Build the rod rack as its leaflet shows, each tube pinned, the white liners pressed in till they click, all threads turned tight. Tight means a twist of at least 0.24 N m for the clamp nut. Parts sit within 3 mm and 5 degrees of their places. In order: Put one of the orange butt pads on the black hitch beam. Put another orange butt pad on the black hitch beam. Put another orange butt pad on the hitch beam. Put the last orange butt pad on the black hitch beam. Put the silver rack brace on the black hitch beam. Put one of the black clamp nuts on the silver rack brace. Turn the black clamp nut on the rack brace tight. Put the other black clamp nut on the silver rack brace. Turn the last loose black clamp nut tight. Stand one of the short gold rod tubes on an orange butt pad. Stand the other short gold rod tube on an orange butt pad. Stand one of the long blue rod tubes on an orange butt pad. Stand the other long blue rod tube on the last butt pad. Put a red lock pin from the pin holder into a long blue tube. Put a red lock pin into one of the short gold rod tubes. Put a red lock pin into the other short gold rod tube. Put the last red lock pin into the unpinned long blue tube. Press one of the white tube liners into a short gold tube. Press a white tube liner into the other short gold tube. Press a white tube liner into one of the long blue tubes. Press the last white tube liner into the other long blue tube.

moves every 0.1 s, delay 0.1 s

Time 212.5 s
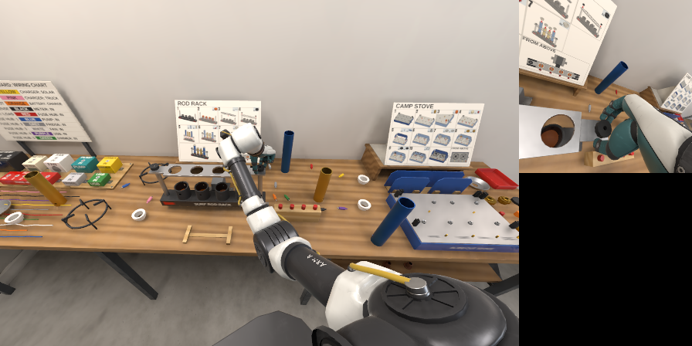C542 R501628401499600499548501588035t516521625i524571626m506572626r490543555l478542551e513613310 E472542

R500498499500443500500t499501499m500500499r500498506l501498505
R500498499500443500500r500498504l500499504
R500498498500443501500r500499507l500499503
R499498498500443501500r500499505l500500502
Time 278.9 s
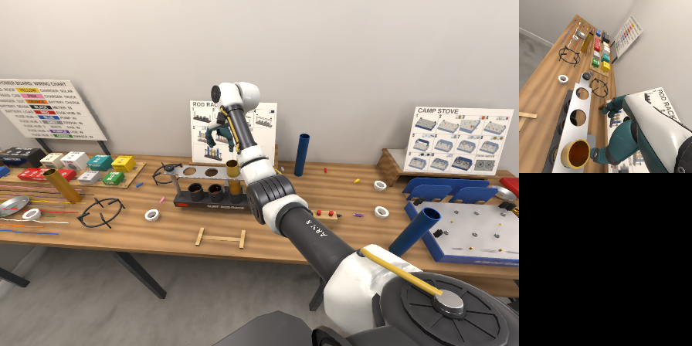C542 R465604404501600501410500544067t515506624i524587626m506588626r490541566l479539559e506587326 E472542

B536522522
B539524524
B541525526
B543526528
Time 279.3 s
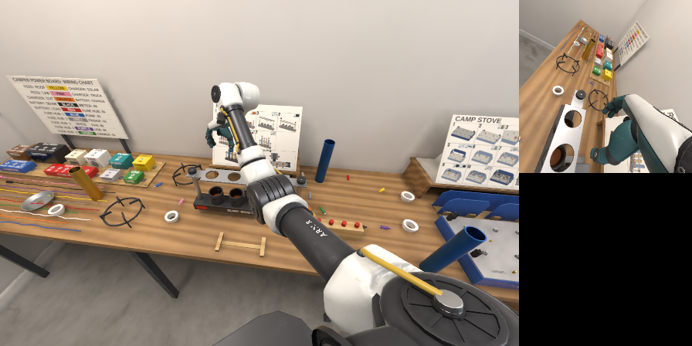C542 R465605404501600501410501544067t515506624i524587626m506588626r490541566l479539559e506587326 E472542

B545528529
B547529530
B548530531
B549531531
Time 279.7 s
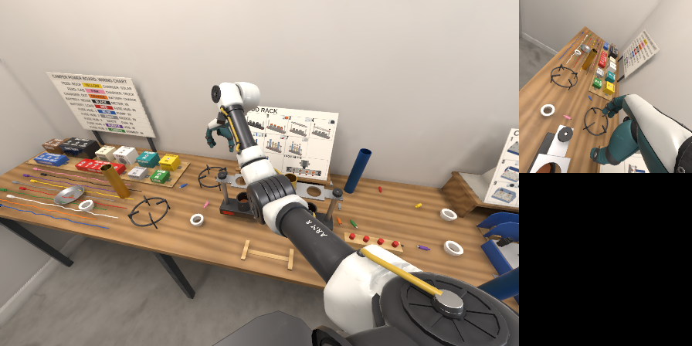C542 R465605404501600501410501544067t515506624i524587626m506588626r490541566l479539559e506588326 E472542

B550531532
B550531532
B550531531
B550531531
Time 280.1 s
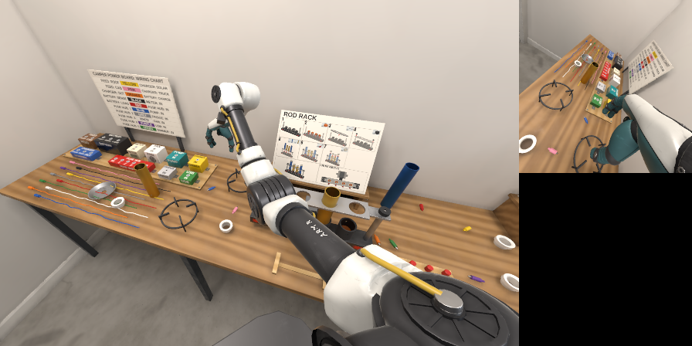C542 R465605404501600500410501544067t515506624i524587626m506588626r490541566l479539559e507588325 E472542

B548530531
B547529530
B546528529
B544527528
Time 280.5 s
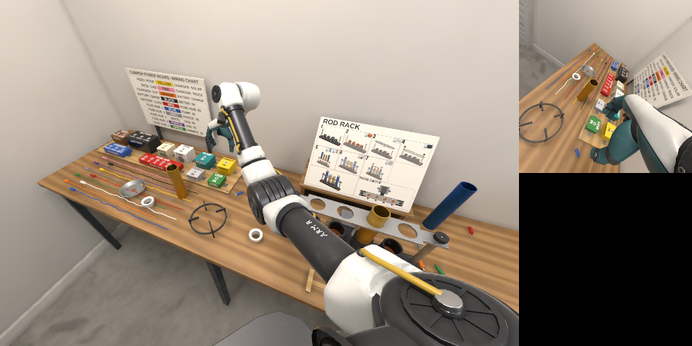C542 R466605404501600500410501544067t515506624i524587626m506588626r490541566l479539559e507588325 E472542

B540525526
B539524524
B535522522
B533520521
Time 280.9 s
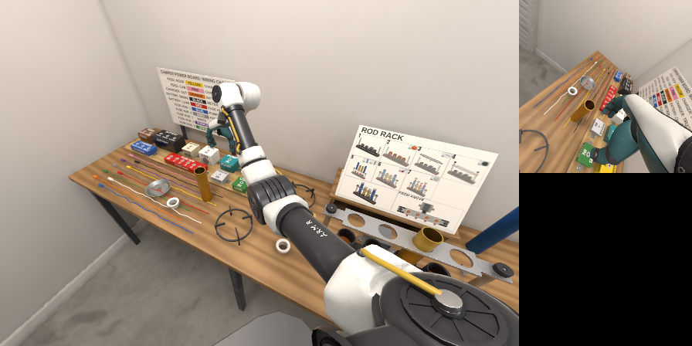C542 R466605404501600500410501544067t515506624i524587626m506588626r490541566l479539559e508588325 E472542

B529518519
B526515517
B522513514
B518511511
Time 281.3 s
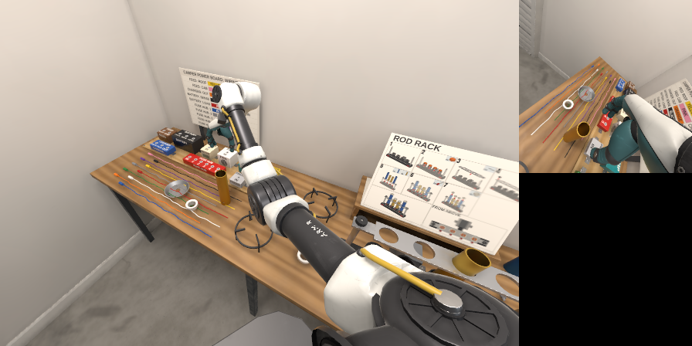C542 R466605404501600500410501544067t515506624i524587626m506588626r490541566l479539559e508588325 E472542

B514509509
B510506507
B506503504
hold
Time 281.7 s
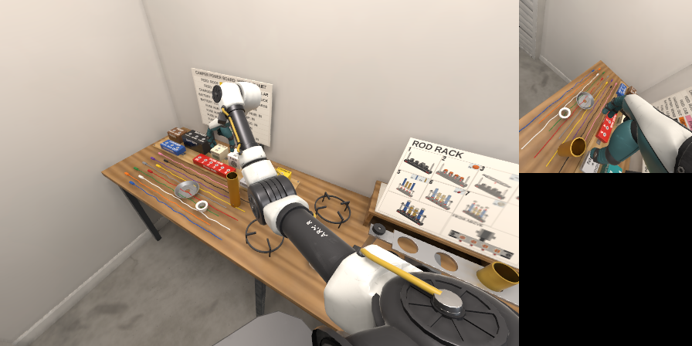C542 R466605404501600501410501544067t515506624i524587626m506588626r490541566l479539559e508588325 E472542

hold
hold
hold
hold
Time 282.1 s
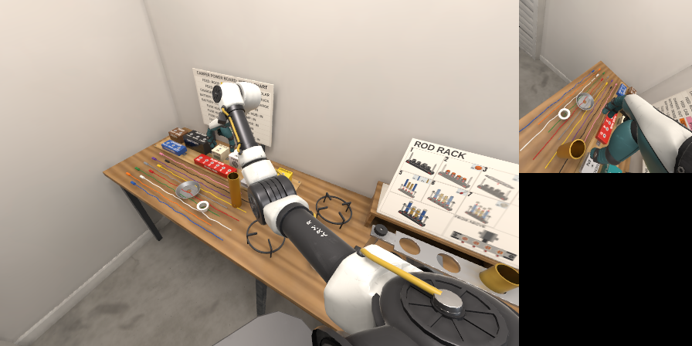C542 R466604404501600501410500544067t515506624i524587626m506588626r490541566l479539559e507588326 E472542

hold
hold
hold
hold
